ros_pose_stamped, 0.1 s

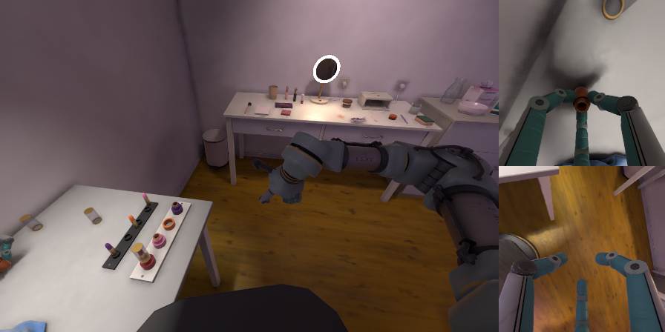R 490 -141 150, 39 7 -92, 43 -90 11, 49, tips 0 -33 146, 28 16 146, -28 17 146. L 438 665 40, 1 0 -100, 77 -63 1, 20, tips 0 18 146, 16 -9 146, -16 -9 146. Base. Camera 110 -9 586, 77 -10 -64, -13 -99 0
right_pose: {position: {x: 0.4899, y: -0.1409, z: 0.1501}, orientation: {x: 0.952, y: 0.228, z: 0.204, w: 0.011}}
right_gripper: {position: 0.0489}
right_thumb: {thumb_x: 0.0000, thumb_y: -0.0328, thumb_z: 0.1461}
right_index: {index_x: 0.0276, index_y: 0.0160, index_z: 0.1461}
right_middle: {middle_x: -0.0280, middle_y: 0.0166, middle_z: 0.1464}
left_pose: {position: {x: 0.4379, y: 0.6646, z: 0.0401}, orientation: {x: 0.904, y: 0.428, z: 0.002, w: 0.003}}
left_gripper: {position: 0.0204}
left_thumb: {thumb_x: 0.0000, thumb_y: 0.0181, thumb_z: 0.1459}
left_index: {index_x: 0.0165, index_y: -0.0086, index_z: 0.1458}
left_middle: {middle_x: -0.0155, middle_y: -0.0091, middle_z: 0.1459}
base: {forward: 0.0000, left: 0.0000, turn_left: 0.000}

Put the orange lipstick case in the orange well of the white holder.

right_pose: {position: {x: 0.4898, y: -0.1409, z: 0.1502}, orientation: {x: 0.952, y: 0.228, z: 0.204, w: 0.011}}
right_gripper: {position: 0.0493}
right_thumb: {thumb_x: 0.0000, thumb_y: -0.0325, thumb_z: 0.1460}
right_index: {index_x: 0.0282, index_y: 0.0161, index_z: 0.1460}
right_middle: {middle_x: -0.0290, middle_y: 0.0169, middle_z: 0.1463}
left_pose: {position: {x: 0.4403, y: 0.6502, z: 0.0693}, orientation: {x: 0.904, y: 0.427, z: 0.032, w: -0.009}}
left_gripper: {position: 0.0054}
left_thumb: {thumb_x: 0.0000, thumb_y: -0.0028, thumb_z: 0.1345}
left_index: {index_x: -0.0090, index_y: 0.0048, index_z: 0.1294}
left_middle: {middle_x: 0.0094, middle_y: 0.0054, middle_z: 0.1285}
